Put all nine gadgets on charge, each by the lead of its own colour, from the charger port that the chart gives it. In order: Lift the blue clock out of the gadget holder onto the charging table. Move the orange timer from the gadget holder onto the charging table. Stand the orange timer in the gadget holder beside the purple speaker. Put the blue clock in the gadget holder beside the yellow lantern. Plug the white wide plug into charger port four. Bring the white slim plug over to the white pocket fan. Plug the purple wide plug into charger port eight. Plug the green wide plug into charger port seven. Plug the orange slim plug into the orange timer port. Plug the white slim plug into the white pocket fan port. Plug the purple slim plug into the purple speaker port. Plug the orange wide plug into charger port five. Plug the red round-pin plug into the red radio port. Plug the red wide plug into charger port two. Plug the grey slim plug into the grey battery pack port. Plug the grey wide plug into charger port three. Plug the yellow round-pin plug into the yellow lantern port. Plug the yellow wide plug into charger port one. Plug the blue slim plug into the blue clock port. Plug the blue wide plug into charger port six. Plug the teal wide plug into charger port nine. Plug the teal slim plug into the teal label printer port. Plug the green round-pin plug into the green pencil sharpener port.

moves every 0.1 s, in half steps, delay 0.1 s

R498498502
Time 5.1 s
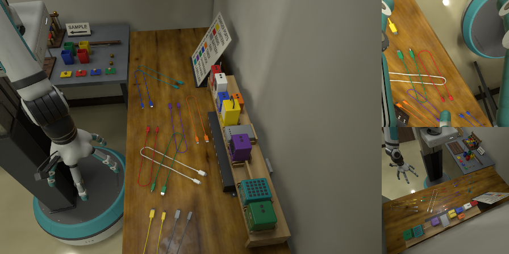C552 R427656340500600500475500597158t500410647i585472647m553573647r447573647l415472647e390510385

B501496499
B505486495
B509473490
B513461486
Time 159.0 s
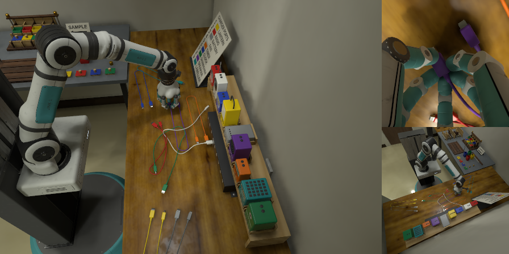C552 R477717461500600503517503401017t500474645i514496646m507509644r493509644l486496646e408603405

R500488498
Ri490503495l509502496
R498498498t500503499r504496498
Rm496496498
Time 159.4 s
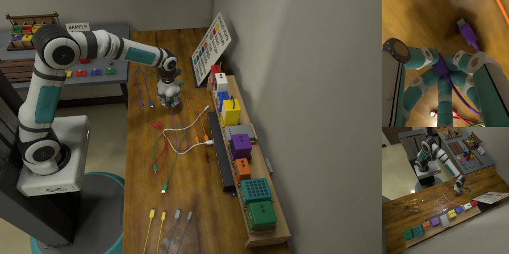C552 R477715461500600502517502401016t500474645i513496647m507509644r493509644l486496646e407602405

Ri489503495r504495497l510503495
Ri490503496m497496498r503496498l509502496
Rt500501500i492502496m498498499r502498499l507502497
R498496498t500499500i493502496m499499499r502499499l506502497
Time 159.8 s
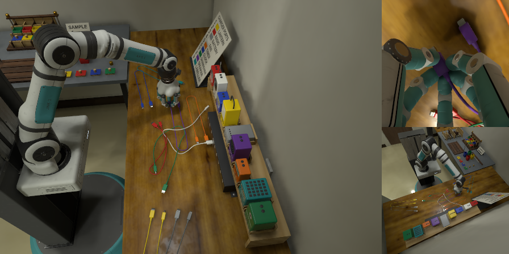C552 R477715461500600502517502401015t500476645i513496647m507509645r493509645l486496647e407602405

R498494498t500499501i494502497m499499500r501499500l506501498
Rt500499501l505501498
Rt500499501i495501498m499500500r501500500
Rl505501498
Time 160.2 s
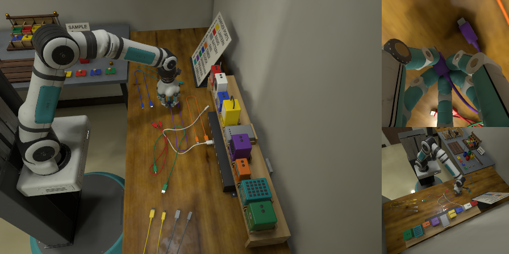C552 R477715461500600502517502401016t500475645i514496648m507509646r493509646l485496647e407602405

hold
hold
Rt500502500i490503496m497496498r503496498l509502496
R498496498t500505498i486504493m495493495r506492495l513504493
R498494498t500506498i486504492m494492495l514504493
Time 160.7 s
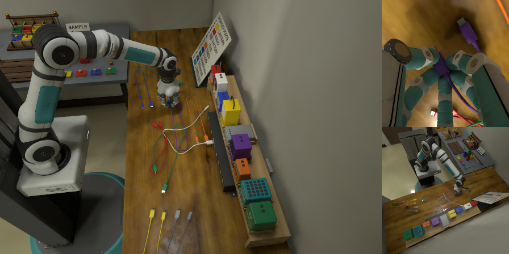C552 R477715461500600502517502401014t500476645i513496648m506509645r493509645l486496647e407602404

Ri485504492r506492495
hold
Rt500505498
Rl514504492
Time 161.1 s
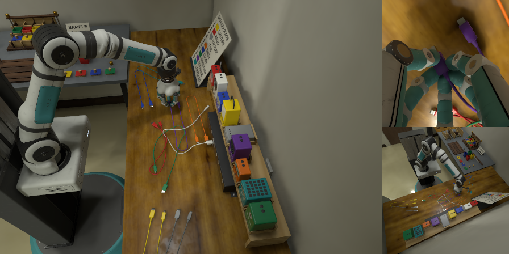C552 R477715461500600502517502401013t500476646i513496648m506508645r494508645l486496648e407602404

Rm494493495
Rt500504498i486504493m495494496r505494496l513504493
R500496498t500503499i489503494m497496497r504496497l511503495
Rt500502499i490503495m498497498r503497498l509502496
R498496498t500501500i491502496m498498499r503498499l508502496
R498496500i492502496m498498499r502498499
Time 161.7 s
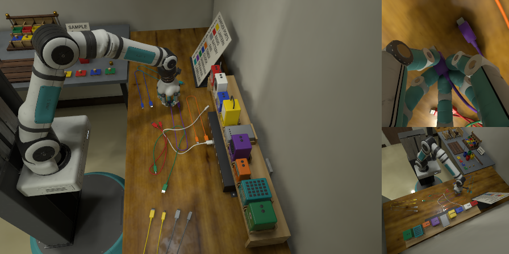C552 R477714461500600502517502401014t500476646i513496649m506508646r493508646l486496648e407602404

Rt500501500m499499499r502498499l507502497
Ri492502496
Rt500499500m498499499
Rr502498499
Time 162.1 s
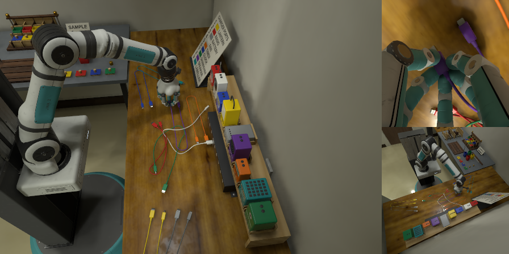C552 R477714461500600502517502401014t500476646i514496649m507509646r493509646l486496648e407602404

R498496498t500501500i491503496m497497499r503497499l508502496
Rt500505498i486504493m495493496r505493496l513504493
R498496498t500507497i483505490m493491493r507490493l516505491
R498496498i482505490m493491493r508490493l517505491
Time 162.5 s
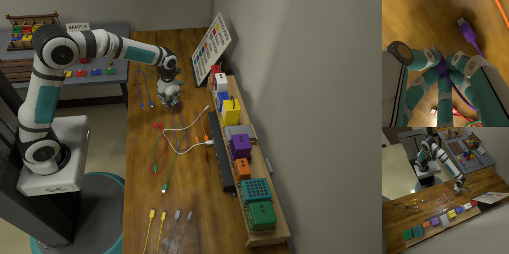C552 R477714461500600502517502401010t500479645i513496649m506507646r494507646l486496648e407602404

Rm493492494
R500496498r507492494
hold
hold
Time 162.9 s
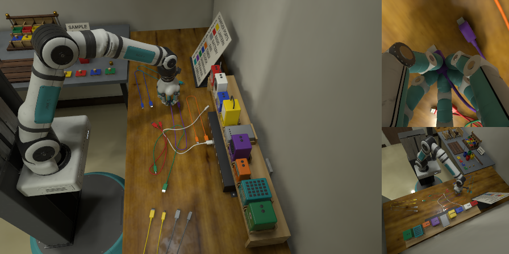C552 R477713461500600502517502401007t500481643i513495649m506505645r494506645l486495649e407602404

R498498498
R498494496502502500500t500502499l517506490
R502480484506506498500i482506489m493493494r507492494
R507464466512512496500
R514450440522522495500
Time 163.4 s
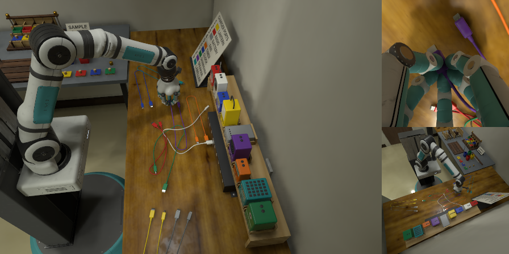C552 R478710458501600507512507401007t500482643i513495649m506505645r494506645l486495649e404599400

R518446418530532495500
R520460406532540495500
R520478402530544497500
R518488404528544497500
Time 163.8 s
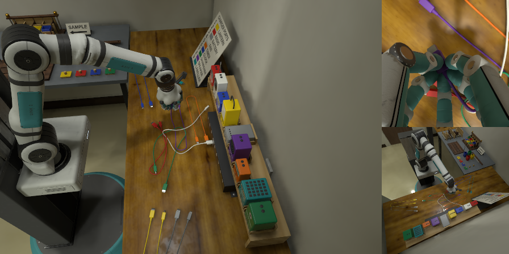C552 R483701440510595528485530406007t500482643i513495649m506505645r494506645l486495649e394593386

R516492406526544493500
R516496408524546491500
R516496410522548491500
R516496410518548488500
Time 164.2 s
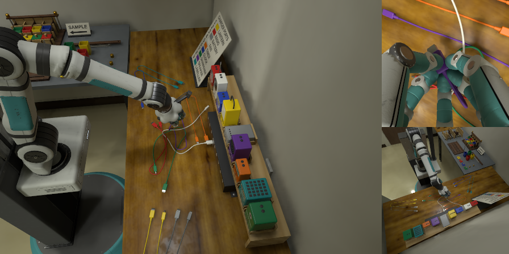C552 R487700420527587540457548424007t500482643i513495649m506505645r494506645l486495649e386591379

R514496410516548488500
R514498408514550488500
R518498406512552486500
R518498404510550486500
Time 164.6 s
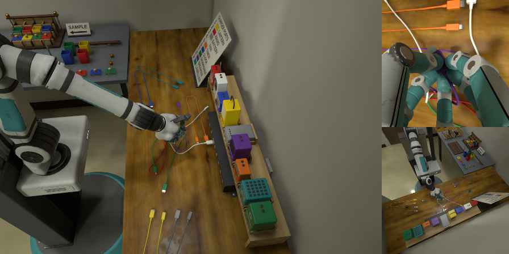C552 R492699400550579535438561451007t500482643i513495649m506505645r494506645l486495649e379590376

R520500402506550488500
R525502401504550490500
R528508403502546494500
R538526413502540498500
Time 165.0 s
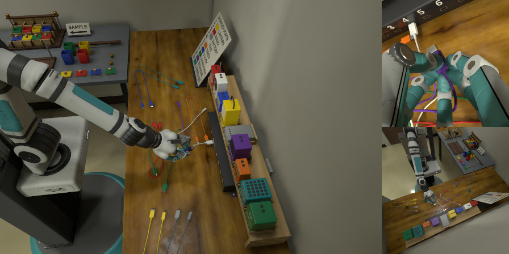C552 R498700378565574518429567478007t500482643i513495649m506505645r494506645l486495649e379590375

R550540427502532502500
R547544451500520504500
R535538475498510502500
R518520490
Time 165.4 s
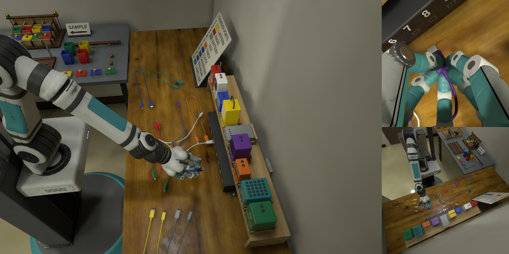C552 R507709366565575507425566491006t500482643i513495649m506505645r494506645l486495649e393592373

R506504498500502500500
hold
hold
hold
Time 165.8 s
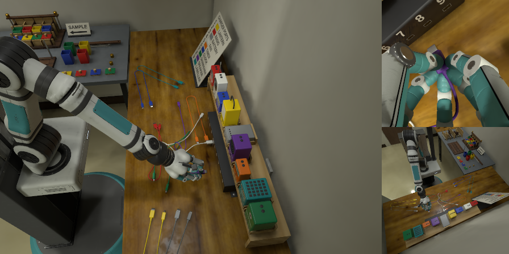C552 R508710366565575507425566492006t500482643i513495649m506505645r494506645l486495649e394592372

hold
hold
R498498500
hold
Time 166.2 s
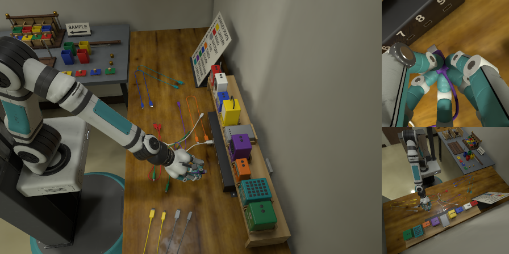C552 R508710366565575507425566492006t500482643i513495649m506505645r494506645l486495649e394592373

hold
R512506500500498502500
R526514503
R532520503500498502500
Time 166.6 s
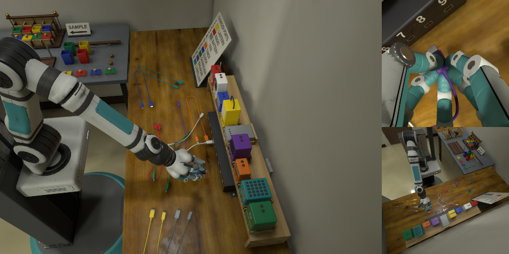C552 R512713367564576507424565491006t500482643i513495649m506505645r494506645l486495649e398594372

R532518501500498502500
R532516501500498502500
R528514501500500502500
R516508500500500502500
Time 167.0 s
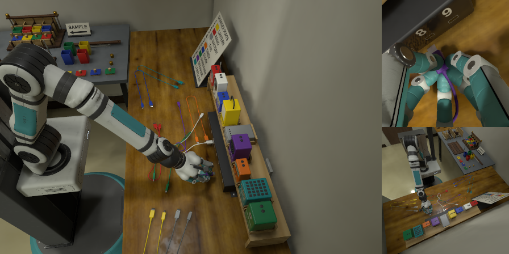C552 R518717367563578508423563490006t500482643i513495649m506505645r494506645l486495649e406597371

hold
hold
hold
hold
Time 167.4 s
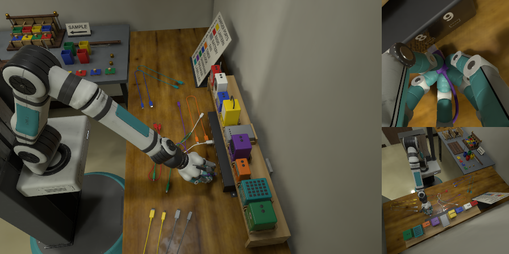C552 R518717367563578508423563490006t500482643i513495649m506505645r494506645l486495649e407597371

hold
R500498500
R508500500
R514504498
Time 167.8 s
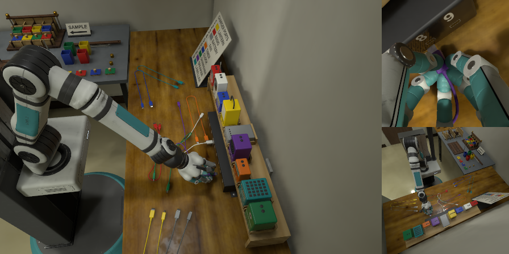C552 R519717367563578508423563490006t500482643i513495649m506505645r494506645l486495649e407597371

R510506500
R504504502502500500500
R500502502
R500502500
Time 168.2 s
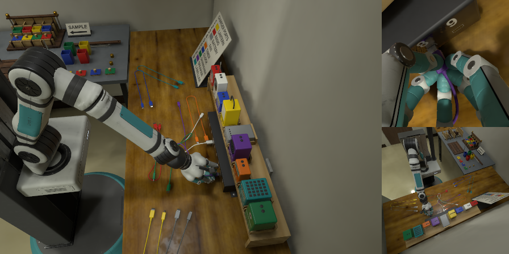C552 R521718368562578508423563490006t500482643i513495649m506505645r494506645l486495649e409598371

R500502500
R500502502
R500502502
R502502500
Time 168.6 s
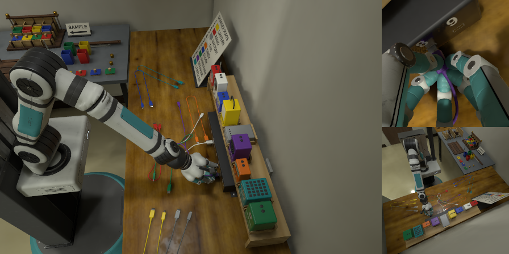C552 R521719368563578508423563490006t500483643i513496649m506505645r494506645l486495649e410599371

hold
R502500500
R504498500
R506498498
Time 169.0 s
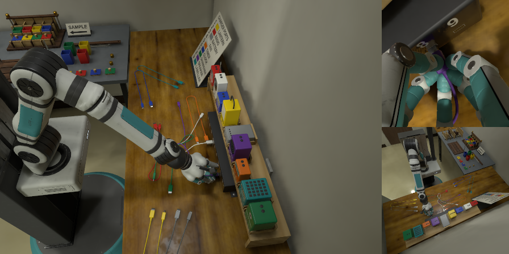C552 R522719368563578508423563490006t500483643i513496649m505505645r494506645l486496649e410599371

hold
hold
hold
hold
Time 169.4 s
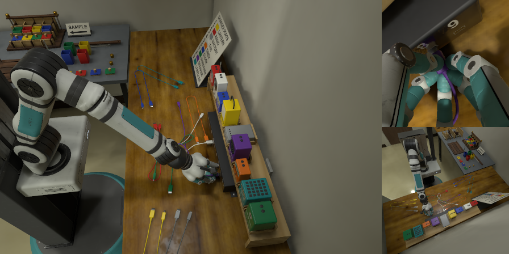C552 R522719368562578508423563490006t500483643i513496649m505506645r494506645l486496649e410599371

hold
R506498500t500503499i479507487m491490492r509489491l521506487
R508498500i478507486m491489491r510488490
R510498500t500504499l521507487
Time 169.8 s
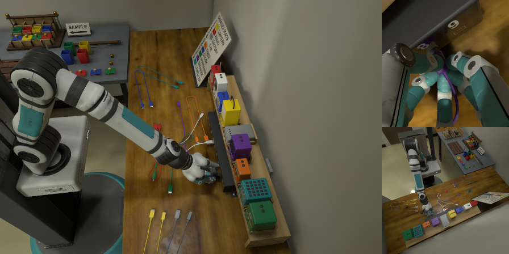C552 R522719368562578508423563490006t500483643i513497649m505506645r494506645l486496649e411599371

R512498500
R514498500i477507486
R514498500m490488491l522506486
R516498500
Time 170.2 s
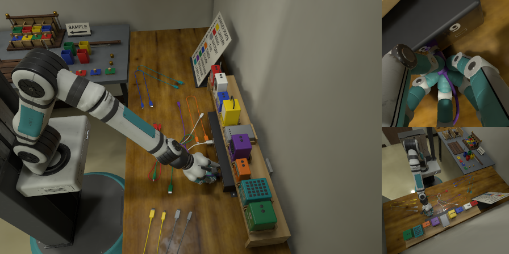C552 R523718368562578508423563490006t500484643i513497649m505506645r494507646l486497648e411599371

R514498502
hold
R512498500
hold
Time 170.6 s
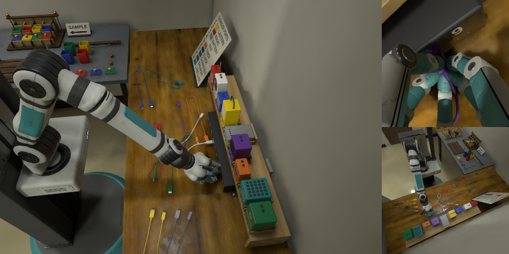C552 R524718368562578508423563490006t500485643i513498649m505507645r494507646l486497648e412600371

hold
hold
hold
hold
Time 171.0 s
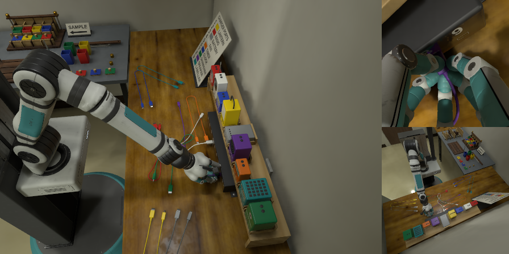C552 R524718368562578508423563490006t500485643i513498649m505507645r494507646l486497648e412600371

hold
R504498500
R500498500
R498498500t500503498r511487490
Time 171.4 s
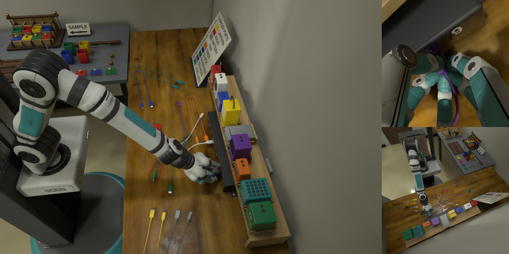C552 R523718368562578508423563490006t500484643i513497649m505506645r494506645l487497648e411599371

R496498500
R496498500t500504498m490488491
R496498498
hold
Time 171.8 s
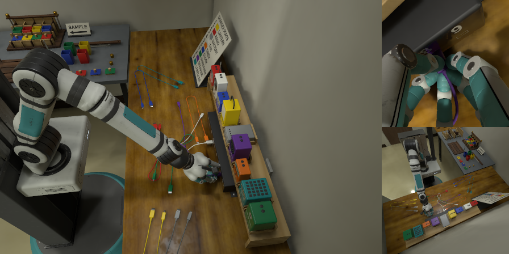C552 R523718368563578508423563490004t500484643i513496649m505504645r494505645l487495649e411599371

hold
Ri476508485
R496500500
R494500498
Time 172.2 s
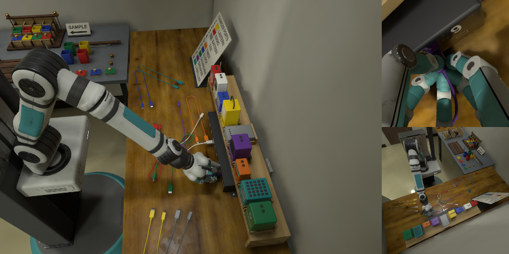C552 R523718368563578508423563490004t500484643i513496649m505504645r494504645l487495649e411599371

hold
hold
R498500498
R500500500i477508485l522508486
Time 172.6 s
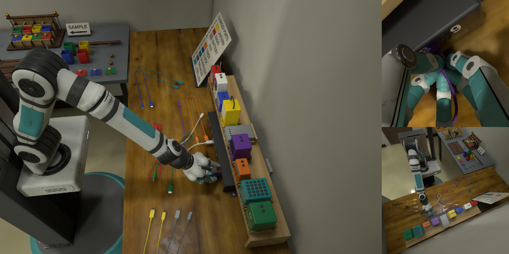C552 R523718368563577508423563490004t500484643i513495649m505504645r494504645l487495649e411599371

Rt500502499i484506489m494495494r506495494l515506490
R500500498t500498502i497501494m502506499r499505499l503501495
Rt500495503i507498497m507513501r493513501l494499497
Rt500494504i508497498m508513502r493513502l493498498
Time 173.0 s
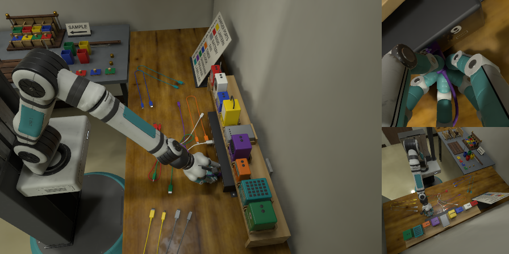C552 R523718368563578508423563490016t500481645i515495646m509511645r491511645l484495646e411599371

Rt500494503i509497499m507511502r493512502l493497499
Rt500496502i505499500m503505501r497505501l496498500
R500496500t500495502i503499501m502503501r498503501l497499501
R498490500t500498500r499501500
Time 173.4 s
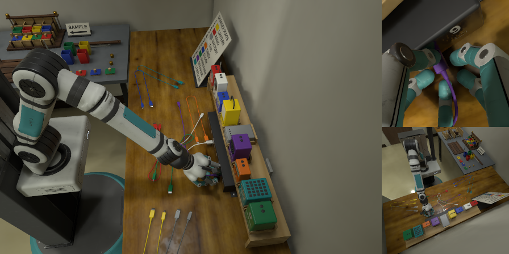C552 R523718368562578508423563490031t500476648i522493646m514519646r487519646l478493646e411599371

R494482500i502499500r499502500l498499500
R488474498i501500500r499501500l499500500
R482464496t500498499i503499500m502502500r498502500l497499500
R480458495
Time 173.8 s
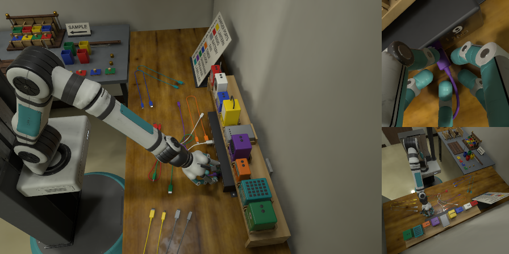C552 R521712367563578508423563490035t500474647i524492647m515520647r485521646l476492646e406597372

R488472498t500498500m501502500
R496490500
hold
hold
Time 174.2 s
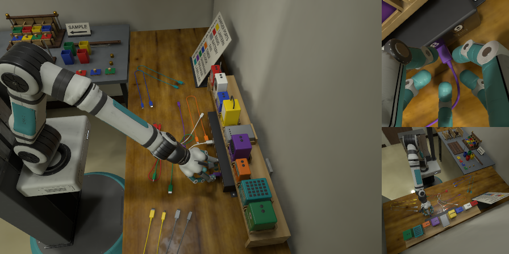C552 R520710367562578508423563490038t500473647i526492647m516522647r484522646l475492647e403595372

hold
hold
hold
R500496500
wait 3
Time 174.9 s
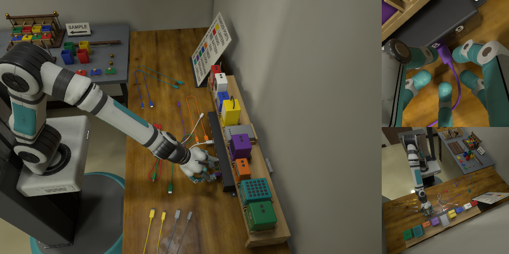C552 R520709368562578508423563490038t500473647i526492647m516522647r484522646l475492647e403595372

R496476498500500496500
R488452498500498494500
R456438495500498498500
R428442490500500502500
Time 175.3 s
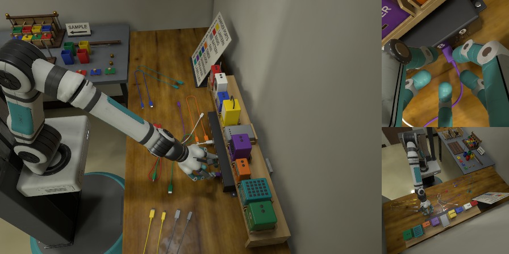C552 R516701367564576509424565490038t500473647i526492647m516522647r484522646l475492647e394593373

R426456488
R440478490500502504500
R468492495
R490498498
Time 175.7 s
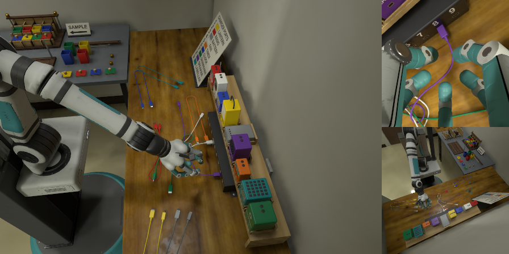C552 R504695366563577508423564490038t500473647i526492647m516522647r484522646l475492647e381590374

hold
hold
hold
hold
B500504500
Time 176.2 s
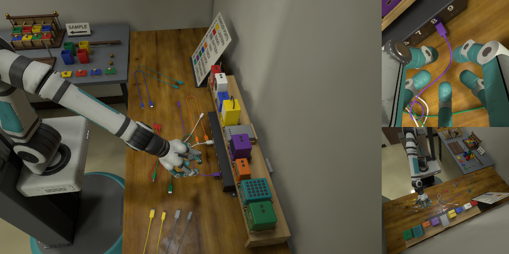C552 R504695366563578508423563490038t500473647i526492647m516522647r484522646l475492647e381590374

B500515500
R498498502 B501531500
B502545500
B502553500
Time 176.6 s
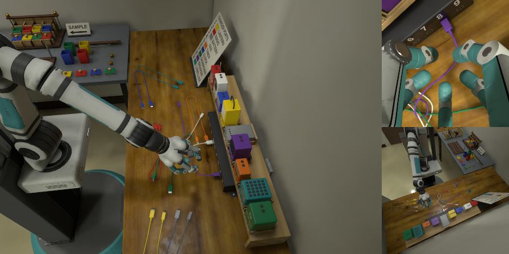C552 R503695374563578508423563490038t500473647i526492647m516522647r484522646l475492647e380590386

B501554501
B501550501
B501541500
B501527500
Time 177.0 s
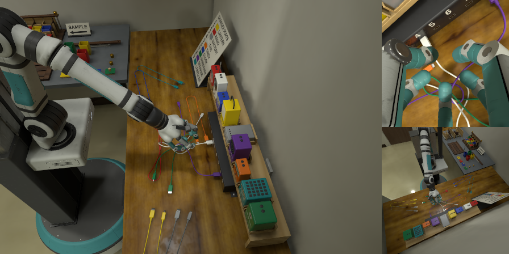C552 R500695398563578508423563490038t500473647i526492647m516522647r484522646l475492647e377590408

B500511500
hold
hold
hold
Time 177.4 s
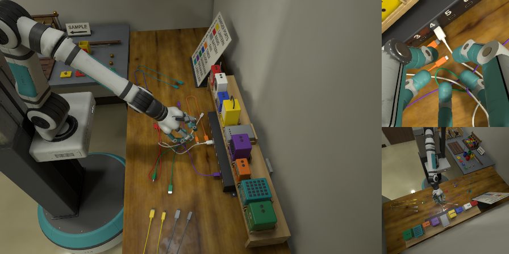C552 R500695401563578508423563490038t500473647i526492647m516522647r484522646l475492647e377590410

hold
hold
hold
hold
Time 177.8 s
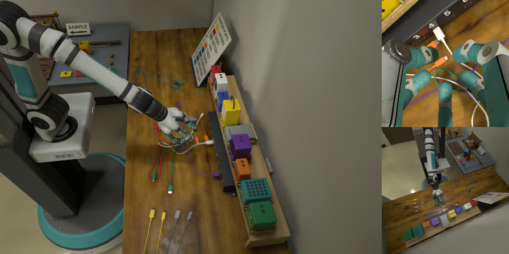C552 R500695402563578508423563490038t500473647i526492647m516522647r484522646l475492647e377590410

R490498482494494500500t500497500i503499500m502503500r498503500l497499500
R483498466488484500500t500493500i506498500m504506500r496506500l493498500
R481498460476468501500i506498500
R481498464464454501500
